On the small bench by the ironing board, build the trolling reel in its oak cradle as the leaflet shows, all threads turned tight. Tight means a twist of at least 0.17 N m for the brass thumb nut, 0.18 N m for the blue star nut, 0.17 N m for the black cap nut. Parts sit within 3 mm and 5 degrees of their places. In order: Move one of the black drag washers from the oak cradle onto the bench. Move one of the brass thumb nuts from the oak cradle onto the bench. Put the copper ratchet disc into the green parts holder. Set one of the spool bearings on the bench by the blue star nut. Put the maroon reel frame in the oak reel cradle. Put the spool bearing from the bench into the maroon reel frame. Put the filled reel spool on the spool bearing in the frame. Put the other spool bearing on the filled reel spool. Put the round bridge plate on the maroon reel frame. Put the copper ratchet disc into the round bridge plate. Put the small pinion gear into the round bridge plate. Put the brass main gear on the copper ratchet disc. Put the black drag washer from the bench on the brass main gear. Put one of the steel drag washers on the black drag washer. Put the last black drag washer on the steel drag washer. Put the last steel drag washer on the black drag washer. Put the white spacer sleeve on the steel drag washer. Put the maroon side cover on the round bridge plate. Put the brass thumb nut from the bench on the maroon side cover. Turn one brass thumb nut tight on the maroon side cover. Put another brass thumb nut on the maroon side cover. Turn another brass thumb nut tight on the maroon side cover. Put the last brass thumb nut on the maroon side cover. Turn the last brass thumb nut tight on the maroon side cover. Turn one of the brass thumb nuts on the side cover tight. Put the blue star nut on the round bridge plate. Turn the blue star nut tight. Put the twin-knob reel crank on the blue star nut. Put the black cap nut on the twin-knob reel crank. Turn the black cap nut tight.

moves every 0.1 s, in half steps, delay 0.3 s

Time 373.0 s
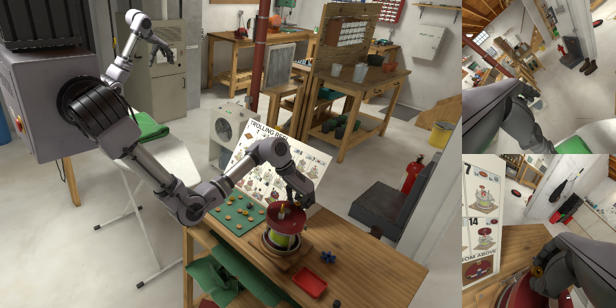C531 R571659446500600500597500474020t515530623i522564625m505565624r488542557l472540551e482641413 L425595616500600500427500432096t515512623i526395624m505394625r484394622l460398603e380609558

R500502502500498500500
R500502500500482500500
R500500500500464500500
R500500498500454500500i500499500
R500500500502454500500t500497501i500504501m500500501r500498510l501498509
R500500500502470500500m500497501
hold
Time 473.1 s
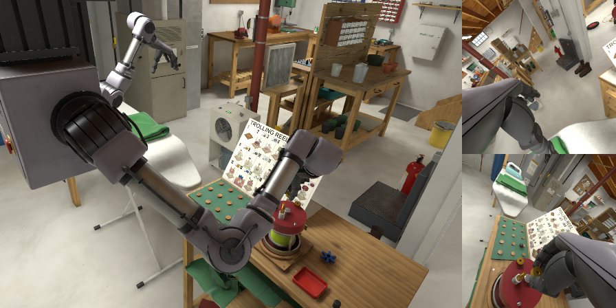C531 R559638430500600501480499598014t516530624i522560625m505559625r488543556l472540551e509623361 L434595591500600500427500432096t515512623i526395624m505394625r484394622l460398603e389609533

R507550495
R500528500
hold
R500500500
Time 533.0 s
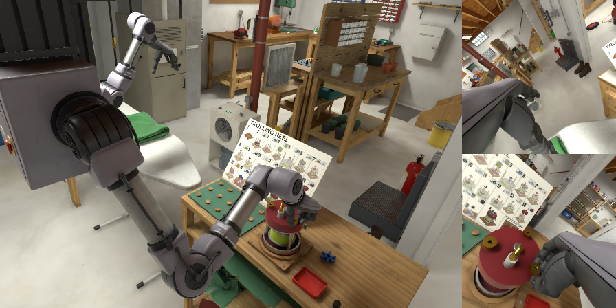C531 R565659423501600499575500566020t514531623i522567624m505566625r488541558l473539553e489640358 L434595591500600500427500432096t515512623i526395624m505394625r484394622l460398603e389609533

Rt500501500m500499500
Rt501513496i500494499m500494497r500500499l500500499
Rt503524491i499488497m500489495r500500497l500500497
Rt504530486i499485495m500486493
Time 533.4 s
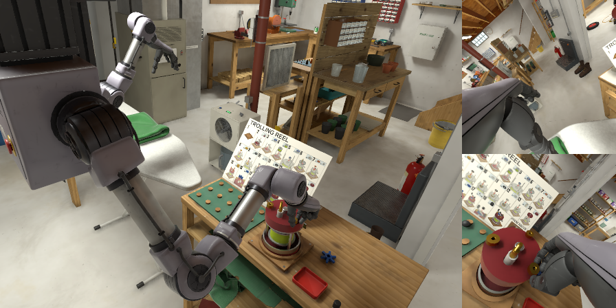C531 R565658423502600499571500570019t515533624i523570625m505563625r489540566l473537559e491638355 L434595591500600500427500432096t515512623i526395624m505394625r484394622l460398603e389609533

Rt504527487i499487496r500500497
Rt504527487i499487496m500485493r500500497l500500498
R495502507502514502500t505527488l500500498
R495502507502540502500r500500497l500500498
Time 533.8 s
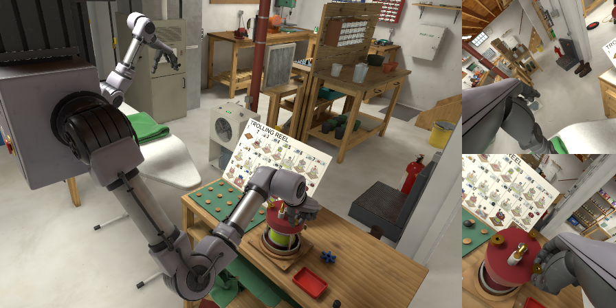C531 R564659423501600499571500570013t514536623i522567624m505561624r489540563l473537557e490638355 L434595591500600500427500432096t515512623i526395624m505394625r484394622l460398603e389610533

R495502507502568502500t505526488m500486494r500501497l500501498
R497502507500590500500
R497500507500590500500t508525489i499489497m500486494r500501497l500501498
R497500507500580500500t510523490i499490497r500501498l500501498
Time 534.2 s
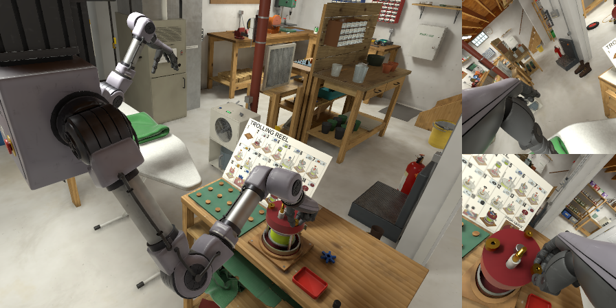C531 R564659423500600500583500555012t512537623i522566624m505562624r489540560l473537554e488641358 L434595591500600500427500432096t515512623i526395624m505394625r484394622l460398603e389609533

R499500506500552500500t511521491m500491496
R499500506500522500500t511519492i499488497m500497498r500501499l500501499
R499502506t511518493i499489497m500498499l500501499
Rt510516494m500500501
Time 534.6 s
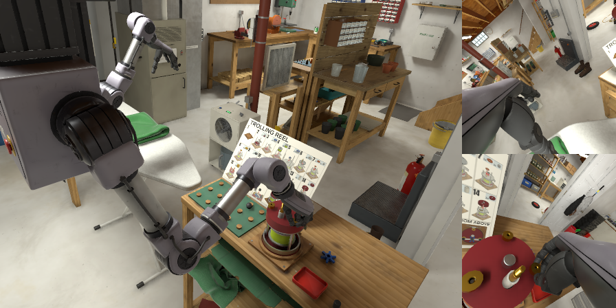C531 R564659423500600501600500500007t510539622i522567624m505555622r488542556l473539552e481647378 L434595591500600500427500432096t515512623i526395624m505394625r484394622l460398603e389609533

Rt509515494i499489497m500501501
Rt505507498i499495499
Rt500500499i500499500m500500499
Rt500499500i500501500
Rm500501500
Rt501500500i500501500m500501500
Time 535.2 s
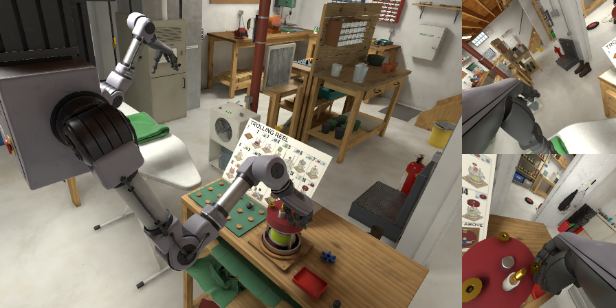C531 R564659423501600500600499495006t511540622i522568625m505554622r488543556l472540551e480648382 L434595591500600500427500432096t515512623i526395624m505394625r484394622l460398603e389609533

Rt501499500i500502500m500502500
R499500506500500500500t502498500i500503500m500503500
Rt502497500i500503500m500503500
Rt501498500m500503500
Ri500502500
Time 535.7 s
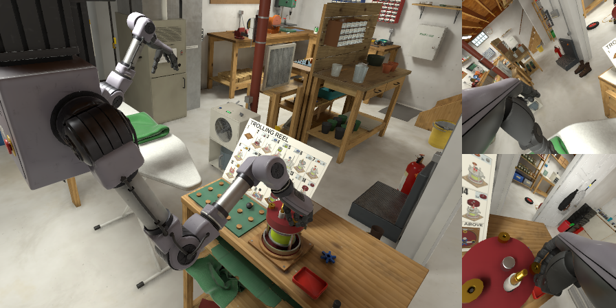C531 R564659423500600500600500495010t510538622i523570625m505555622r488543556l472540551e480648382 L434595591500600500427500432096t515512623i526395624m505394625r484394622l460398603e389609533

Rt499501500m500502500
hold
R501500506m500501500
hold
Rt500499500i500501501m500501500
Rt502490501i501506501m500510502r500499504l500499503
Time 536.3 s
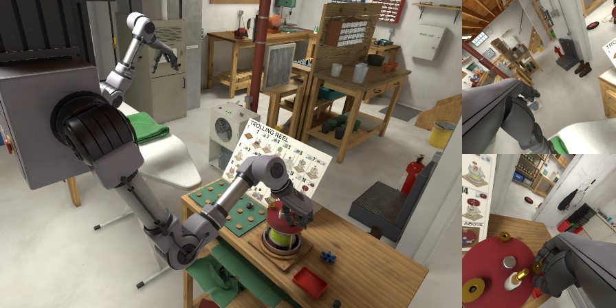C531 R564659423500600500600500494014t511536622i523572624m505558621r488543556l472540551e480648382 L434595591500600500427500432096t515512623i526395624m505394625r484394622l460398603e389609533

R503500504t503487502i501509501m500516503r500498506l500499504
R505500503t503488502i501511501m500518504r500497507l500499505
R506500499t502493501i501506500m500512503r500499506l500499505
Ri500502500m500501501r500500504l500499504
Rt501498500i500497499m500496500r500500503l500499503
Rt501498501i500495500
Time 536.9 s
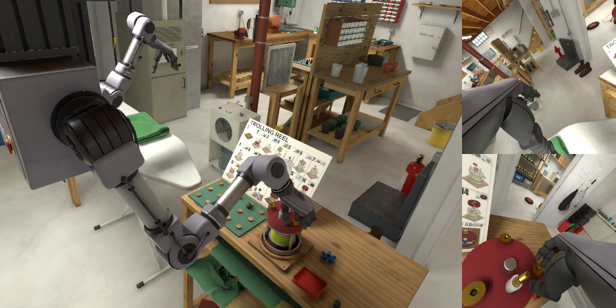C531 R565659424500600500600500495039t514524624i524582626m505575625r489540562l473539555e480648382 L434595591500600500427500431096t515512623i526395624m505394625r484394622l460398603e389609533

Ri500495500
Rt501498500i500499500
R500502500500484500500t500502500i500498500m500497500
R500502502500460500500t500505500i500495500m500495500
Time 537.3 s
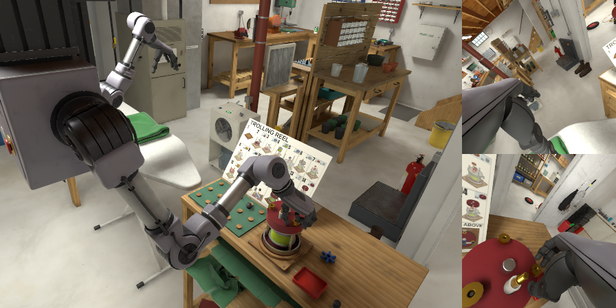C531 R565659423500600500600500495039t515522624i523579625m505573625r489540566l473538559e481648382 L434595591500600500427500432096t515512623i526395624m505394625r484394622l460398603e389609533

R500502500500430500500t500504500i499491500
R498502500500408500500t499501500i499493500m500499500
R498502498500396500500t500508498i500497499m500496499r500500499
R496502501500390502500t500517495i500495498m500491497r500500497l500500498
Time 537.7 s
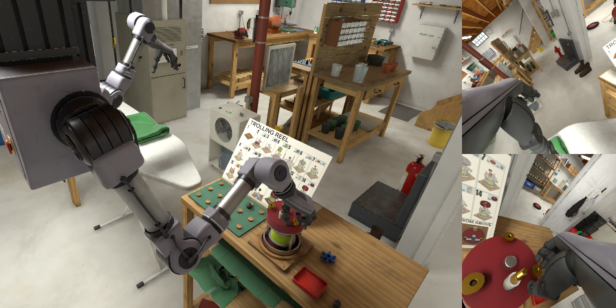C531 R565659424500600500599500513033t516524625i523575625m505569625r489540566l473538559e482647378 L434595591500600500427500432096t515512623i526395624m505394625r484394622l460398603e389609533

R496502501502392502500t501518495i500494499m500490497
R498500502502392502500r500500497l500500497
R498498502504404501500t500506499i500499501m500494499r500500497
R497500505504418501500t498504499i500501500m500496499l500500498
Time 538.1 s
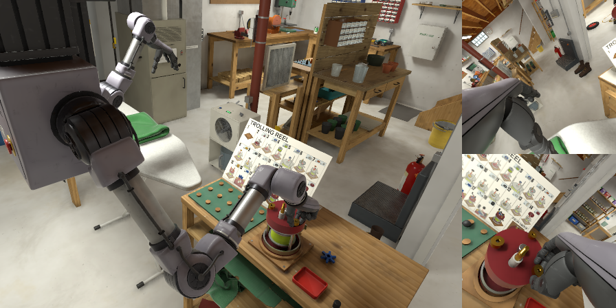C531 R565660424500600498564501577017t516534622i522568624m505565624r489540564l473538558e491639357 L434595591500600500427500432096t515512623i526395624m505394625r484394622l460398603e389609533

R498498502502446500500t498512496i500497499m500492497r500500497l500500498
Rt499522491i499492497m500488494r500501497l500500498
R500500502500508502500t499524490i499491497m500487494l500501498
R500500502500538502500t499525490i499492498m500484494r500501498l500501498
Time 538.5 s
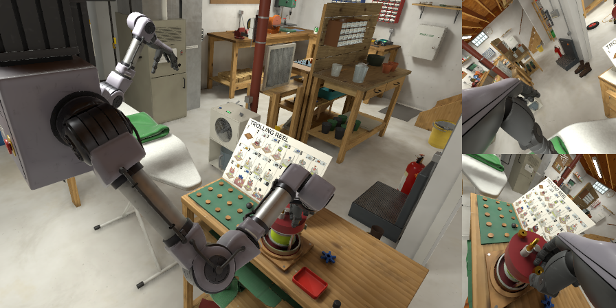C531 R564659424500600500506500600016t518534623i522566624m505564625r489540561l473538555e501629353 L434595591500600500427500432096t515512623i526395624m505394625r484394622l460398603e389609533

R502500502500566500500r500501498l500501498
R502500502500588498500t499525489m500482493l500501498
R502500502500590498500t501526489m500481492r500501499
R502500502500578500500i500497499r500501499l500501499
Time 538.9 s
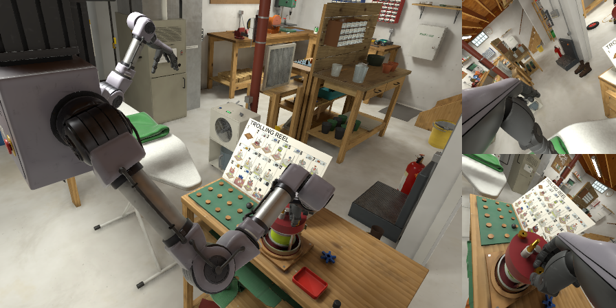C531 R564659424499600500518500598011t517536623i522559622m505565625r488541558l473538553e501629353 L434595591500600500427500432096t515512623i526395624m505394625r484394622l460398603e389609533

R506500499500552500500t506525489i500499500m500481492l500501499
R506502497498526498500t504522491i500501501m500482493r500501499
R505502495498510498500t504519492i500501500m500483493
Rt503517493m500484493
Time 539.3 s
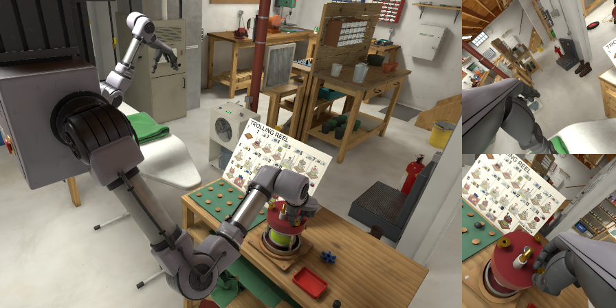C531 R564659425499600501567500574009t514537623i521556622m505565626r488542556l472539551e492637354 L434595591500600500427500431096t515512623i526395624m505394625r484394622l460398603e389609533

Rt501514495i500498500m500482493
Rt499511496i500499500
Rt499505498m500492497
Rt500501500i500501500m500501500
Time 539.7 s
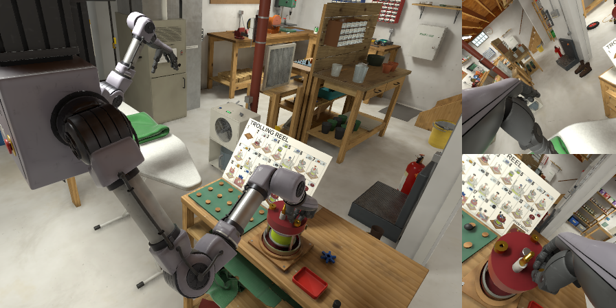C531 R564659425500600501571500570004t517541622i521556622m505564625r488543555l472540551e490639357 L434595591500600500427500432096t515512623i526395624m505394625r484394622l460398603e389609533

R501502494t500500499i500502500
Ri500502500m500501500
Rt499500499
hold
Rt498497500i500503500m500503499
Rt497496500i500504500m500504499
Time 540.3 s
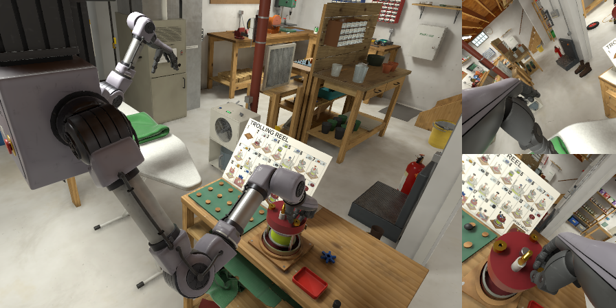C531 R564659425500600501571500570007t519539622i521557622m505566626r488543555l472540551e490639357 L434595591500600500427500432096t515512623i526395624m505394625r484394622l460398603e389609533

R505500493t497496500
R503500495t497497500m500502500
Ri500501501m500500501
Rm500498501
hold
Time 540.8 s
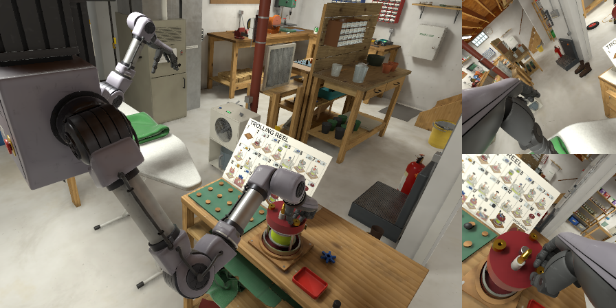C531 R564659425500600500572500570015t517535622i522561622m505570625r488543555l472540551e490639357 L434595591500600500427500432096t515512623i526395624m505394625r484394622l460398603e389609533

Rt500501500i500499500
hold
R500502500t499491502i501508502m500503500r500498504l500498504
R496502503t499484502i501515502m500507499r500497506l500499504
R495500505t499484502i501516502m500508500r500497507l500499506
Rt500492501i501507501m500507500r500499506l500499505
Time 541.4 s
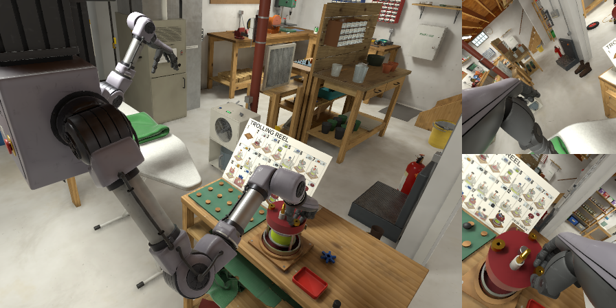C531 R564659425500600500572500569017t516534622i522562623m505569626r488543556l472540551e490639356 L434595591500600500427500432096t515512623i526395624m505394625r484394622l460398603e389609533

R498500502i500502500m500502500r500500505l500499504
Rt500501500m500499500l500499503
Rm500498500
hold
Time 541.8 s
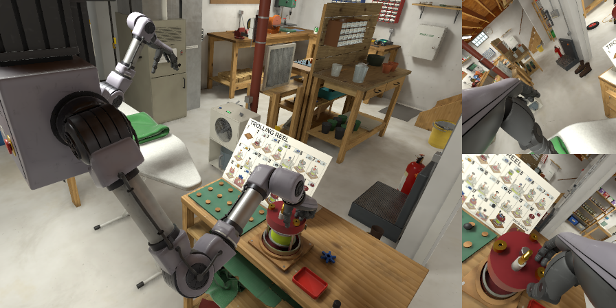C531 R564659425500600500572500569043t515518624i523577625m505577625r489540564l473538557e490640357 L434595591500600500427500432096t515512623i526395624m505394625r484394622l460398603e389609533

Rm500500501
R502500500500484500500t500503500i500497500m500497500
R504500497500460500500t500504500i499493500m500495500
R505500495500434500500i500496500m500495500
R507500495500412500500t500503500i500496500m500495500
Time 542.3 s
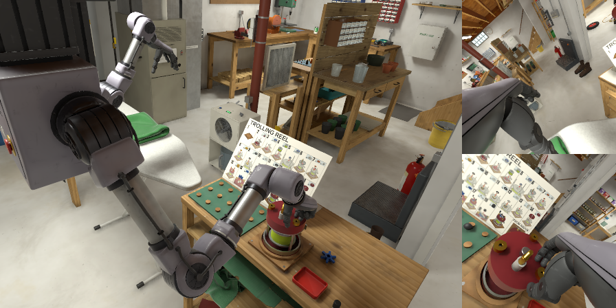C531 R564659425500600500571500570041t515519624i523576625m505575625r489540566l473537560e490640358 L434595591500600500427500432096t515512623i526395624m505394625r484394622l460398603e389609533

R509500494500412500500t500503500i500496500m500496500
R507500495502424500500t500503500
R504498497502450502500t500506500i499493500m500495500
Rt500509500i499492500m500495500
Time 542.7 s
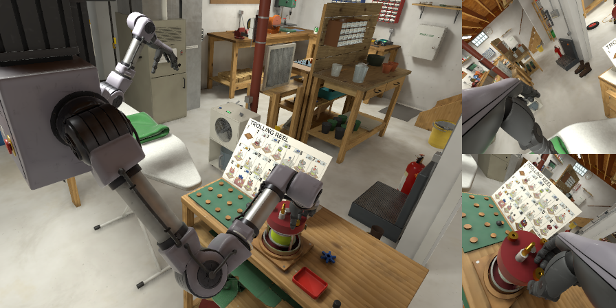C531 R565659425500600499528501596031t515523624i523571625m505569625r489540566l473537560e497632352 L434595591500600500427500432096t515512623i526395624m505394625r484394622l460398603e389609533

Rt500504500i500496500m500495500
Rt500499500i500495500m500495500
R500500500500500500500t500506498i500497499m500497499
Rt502518494i499492497m500493496r500500497l500500498
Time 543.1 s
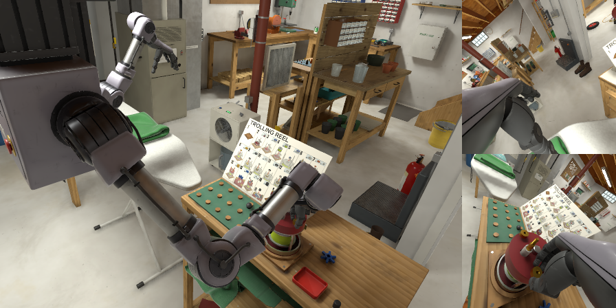C531 R566659424500600500499500600019t515530624i522563625m505563625r489540566l473537560e503628356 L434595591500600500427500432096t515512623i526395624m505394625r484394622l460398603e389609533

R500502500t502522493i499492497m500492496
Rt502519494r500500497l500500497
R500500500500514500500t502519494i499490497m500491497r500500497
R500500500500538500500t502522492i499489496m500490496l500500498
R500500500500562500500t502523491r500500497l500500498
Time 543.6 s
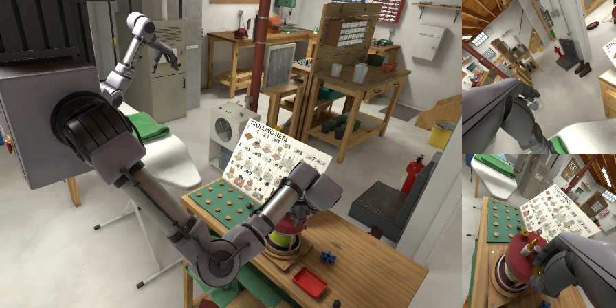C531 R566659424500600500499500600015t515531624i522562625m505561625r489540563l473537558e503628356 L434595591500600500427500432096t515512623i526395624m505394625r484394622l460398603e389609533

R500500502500582500500t503522492r500500497l500500498
R500500502500584498500t506522492m500489495l500500498
R502500502500572498500t508524491m500487494r500501497l500501498
R502500500500548500500
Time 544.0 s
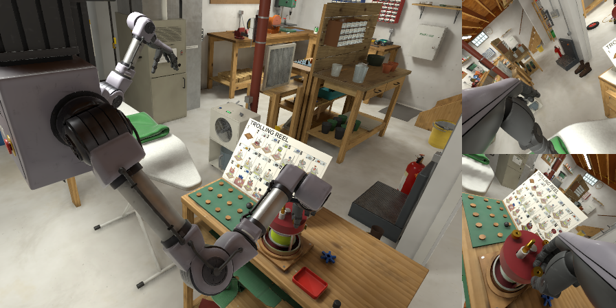C531 R565659424500600500530500595014t512532623i522561624m505562625r489540560l473537555e500630352 L434595591500600500427500432096t515512623i526395624m505394625r484394622l460398603e389609533

R502500500500522500500t511523492m500488495l500501498
Ri499492498r500501499l500501498
Rt512522493
Rt506520493i500495498m500489495r500501499l500501499
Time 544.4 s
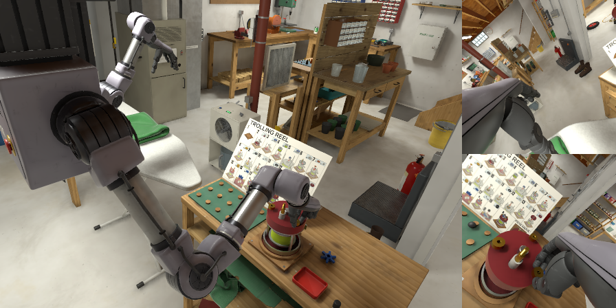C531 R565659425500600501568500573014t510532623i522560624m505562625r488541557l473538553e492637355 L434595591500600500427500432096t515512623i526395624m505394625r484394622l460398603e389609533

Rt502510497i500497499m500495498
Rt498500500i500500499m500500501r500499501l500499501
Rt499499500m500501500r500499501l500499501
Ri500501500
Rt500500499i500501500m500501499
Rt500499500i500501500m500501500
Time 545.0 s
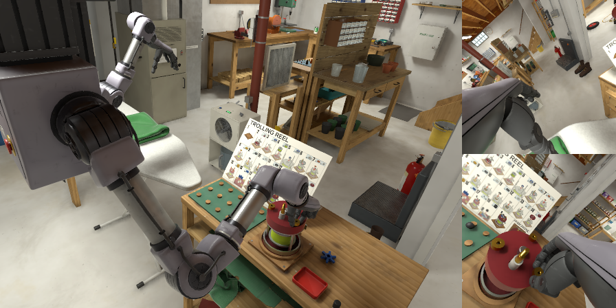C531 R565659425500600501569499573015t515531624i522559624m505563626r488542556l472539551e492638356 L434595591500600500427500432096t515512623i526395624m505394625r484394622l460398603e389609533

Rt500497500i500502500m500503500
Ri500502500
hold
hold
Ri500501500r500499503l500499503
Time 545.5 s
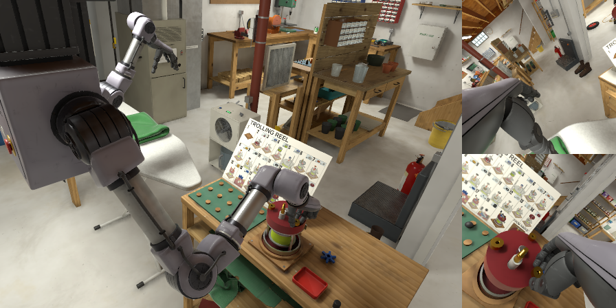C531 R566659424500600500569500573020t515528624i522562624m505565625r488541557l473539552e492638356 L434595591500600500427500432096t515512623i526395624m505394625r484394622l460398603e389609533

Ri500502501r500499505l500499505
Rr500499506
R500500500500490500500i500502501r500500506l500500504
R500500500500474500500i500501500l500500503
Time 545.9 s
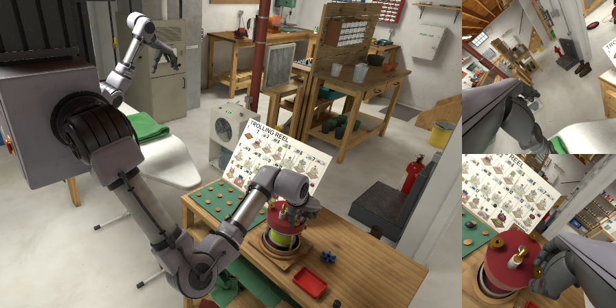C531 R566659424500600500569500573024t515526624i522564624m505567625r488541558l473538554e492638356 L434595591500600500427500432096t515512623i526395624m505394625r484394622l460398603e389609533

R500500498500454500500r500500503
R500500498500440500500
R502500498500440500500
R502500500500448500500m500499500
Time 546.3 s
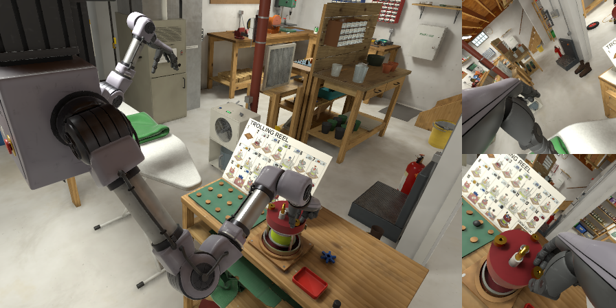C531 R566659424500600500559500581025t515526624i522566625m505567625r489540565l473538559e493636354 L434595591500600500427500432096t515512623i526395624m505394625r484394622l460398603e389609533

R500498500500466502500t500503500i500497500m500496500
R498500500500484502500t500504500i500496500m500495500
Rt500504500i500495500m500495500
Rt500504500i500495500m500496500
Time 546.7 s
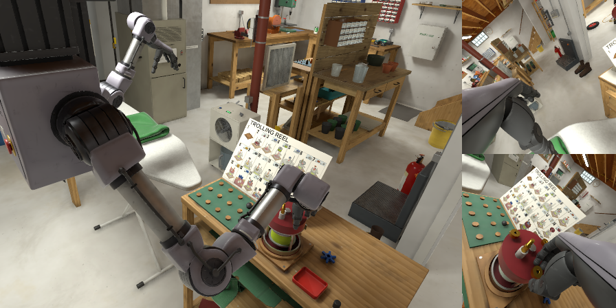C531 R566659424501600500523500597025t515526624i522566625m505566625r489540566l473538559e499630352 L434595591500600500427500432096t515512623i526395624m505394625r484394622l460398603e389609533

R500500500t501500500i500499500m500499500
Rt501512496i500495498m500494497r500500499l500500499
Rt502522492i499490496m500489495r500500497l500500497
Rt501518494i499492497m500491496
R500500500500514500500i499491497m500491496r500500497
R500500500500538500500r500500497l500500498
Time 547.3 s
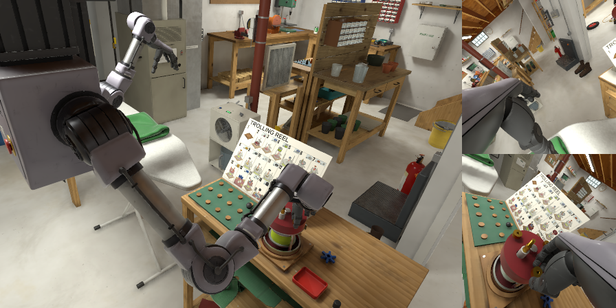C531 R566659424500600500520500598017t515530624i522562625m505562626r489540566l473538559e500630353 L434595591500600500427500432096t515512623i526395624m505394625r484394622l460398603e389609533

R500500500500562500500l500500498
R500500500500582500500t503517495r500500497l500500498
R502500500500584498500t505518494m500489495r500501497l500501498
R502500500500572498500t507520493i499491497m500487495l500501498
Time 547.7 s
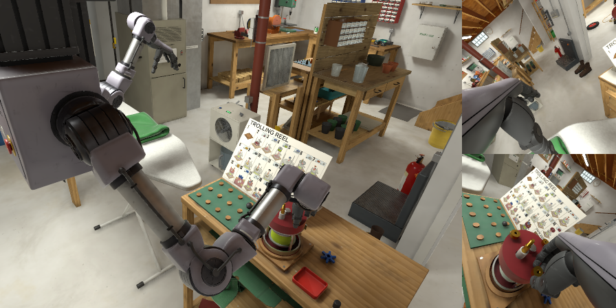C531 R566659424500600500531500595015t514532624i522561625m505561625r489540562l473538556e499631352 L434595591500600500427500432096t515512623i526395624m505394625r484394622l460398603e389609533

R502500500500550498500t509523492i499491497m500486494r500501498l500501498
Rt510523492i499489496m500488495r500501498l500501498
R500500500498506500500m500489495
Rt508522492i499490497r500501499l500501499
